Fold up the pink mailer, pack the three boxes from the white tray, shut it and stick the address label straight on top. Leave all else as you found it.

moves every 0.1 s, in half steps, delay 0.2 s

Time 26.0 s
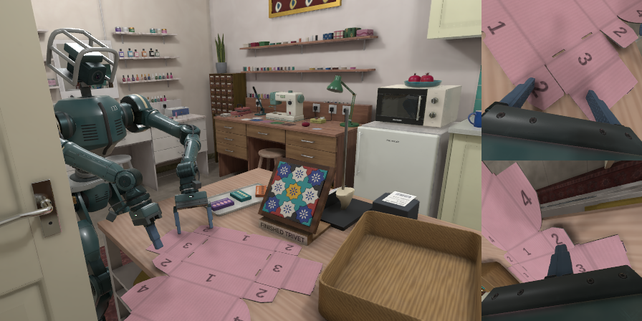C517 R433625458533593481436536568000e347545480 L456635499516584448404501472100e440572600

R443500571512490525500 L473520566505518502500
R443500571514492525500 L471520571505518502500e523498564
R443500571515492526500 L470520569504518503500e520496561
R442500569513490527500 L476520558505514502500
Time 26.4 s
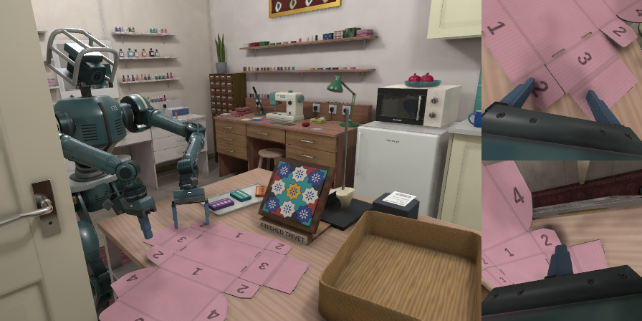C517 R421624474516598491427518566000e343539479 L450635511510584446401501484100e445572613

R446500565511492524500 L483520543505510502500
R468500539509496514500 L490520527505506502500
hold
R500502500
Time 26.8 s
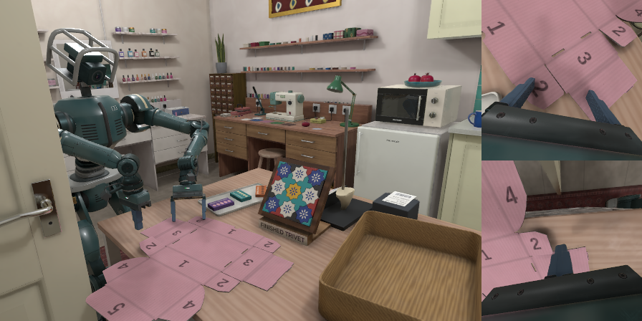C517 R410624486501600499422502563000e343537479 L447635518505583445400501492100e447571620

hold
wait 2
R502510499 L504492498
R503516496500498500500 L508468485505498502510
R503516496 L520464458498490501500
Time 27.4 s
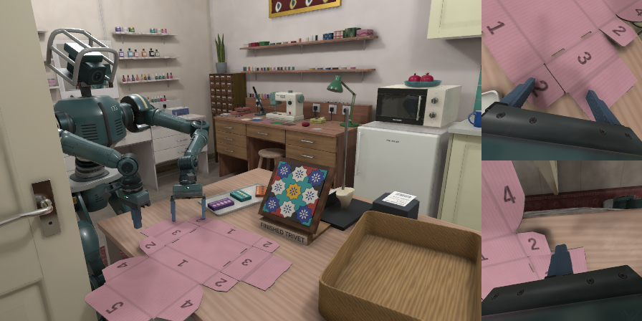C517 R410624487500600500422500563000e342537478 L447635519505584445400501492100e447571621

R503514496 L530482442495482498500
R503516496 L536496435493478499500
R503518496 L537500432491476500500
R504516498 L535498433492476497500
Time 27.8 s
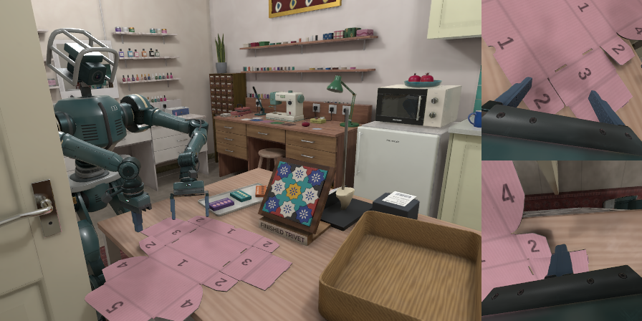C517 R411628486500600500421500562000e344540479 L452630509510583446401501483110e445570611

R502516499500498500500 L533500434492478497500e470500437
R501516497e509504505 L533510438493482499500
R503516496 L528520447495486498500
R504510498 L517528470
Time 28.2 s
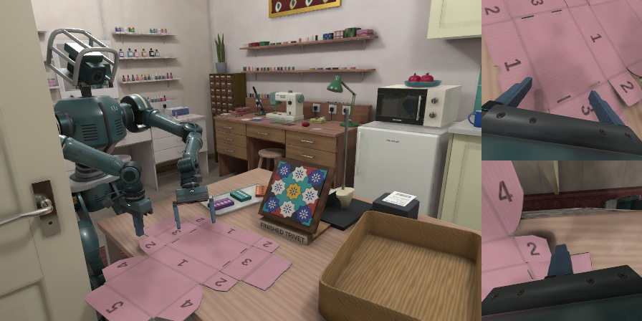C517 R411631486500600500421500561000e344541479 L458630496519580443405500468110e440571600

R502510499 L507532490
R501518497 L502534499
R504528498 L498538501
R504522498 L498540505
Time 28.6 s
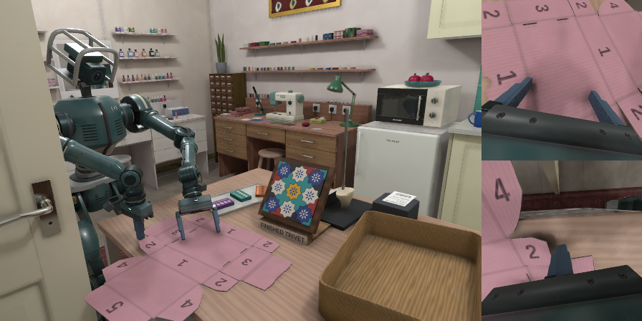C517 R412633485500600500421500561000e346542480 L463635489524578443407500462110e434574591

R503510496
hold
hold
R508494494
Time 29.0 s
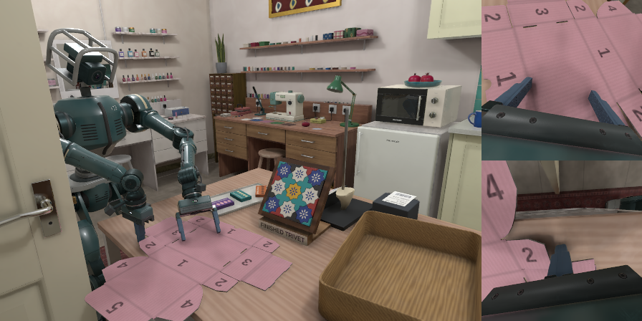C517 R412637485501600500421500561000e347545480 L463635488525577441407501462110e433575591

R515484489
R519486489
R516494488
R513490490
R513480490
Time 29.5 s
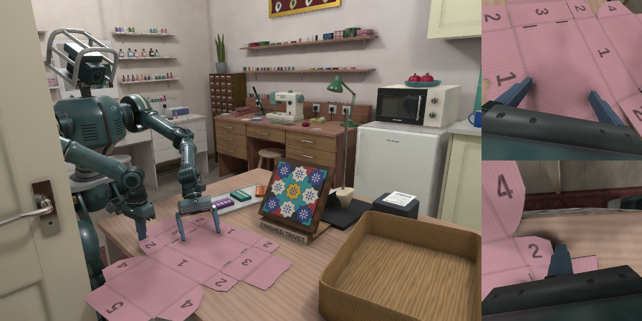C517 R414634484501600500421501561000e347544481 L463635488525577441407501462110e433575591

R516474488
R518472487
R521474484 L496540506507500506500
R521480484
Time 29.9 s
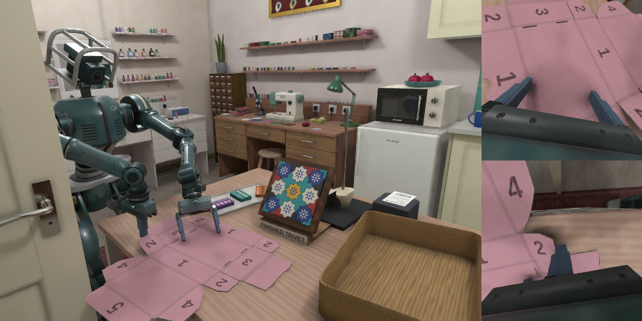C517 R416629482500600500421500561000e348543481 L463635488525577441407501462110e433575591

R516490488
hold
hold
hold
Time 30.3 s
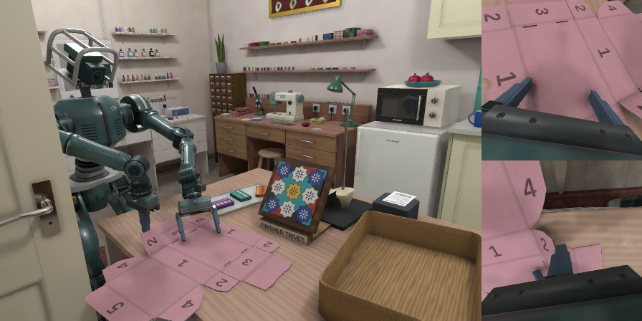C517 R419624480500600500421500561000e349542482 L463635488525577441407501462110e433575591

R515496489
R527488478
R533490476
R531498477
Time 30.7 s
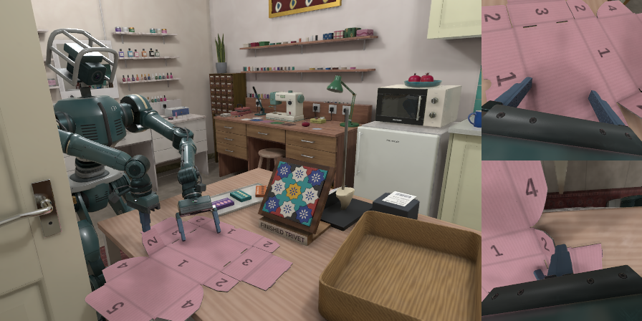C517 R421622478500600500421500561000e351542483 L463635488525577441407501462110e433575590

R519504484
hold
hold
hold
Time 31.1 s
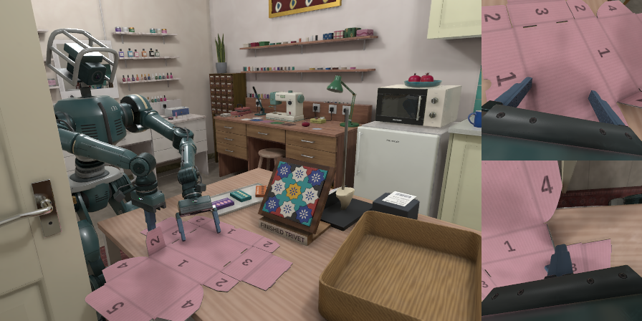C517 R425621475500600500421500561000e354545486 L463635488525577441408501462110e433575591

hold
R505504496
R506506495
hold
hold
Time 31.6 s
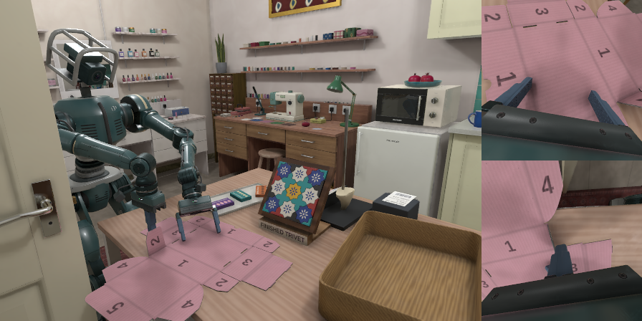C517 R425621475501600500421500561000e354545486 L463635488525577441408501462110e433575591

hold
R517508485493500490500
R534514473488498479500
R542526467487498477500
R544536466488500479500
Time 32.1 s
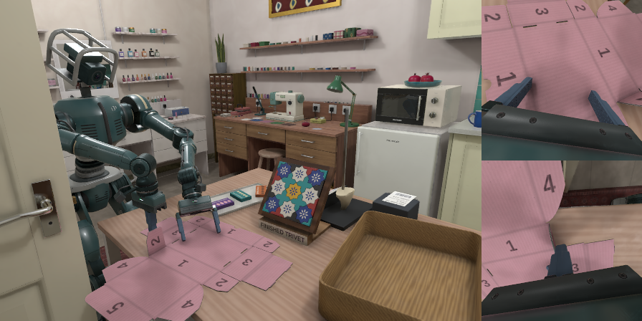C517 R427621474504600498421504561000e354545486 L463635488525577441408501462110e433575591

R539542471492500482500
R531544477494500487500
R523544483497500493500
R515540491
